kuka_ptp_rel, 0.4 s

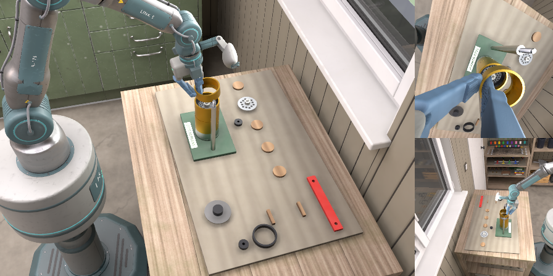R joints -18 16 114 0 43 91, 503 156 226, 12 3 -99, 95 30 12, 6. Torso joints 200. Base. Camera 492 -837 1182, 3 64 -77, 100 -4 0

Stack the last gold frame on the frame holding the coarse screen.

PTP_REL {A1 0.18, A2 0.05, A3 0.13, A4 0.03, A5 -0.19, A6 -0.20}
GRIP(0.0)
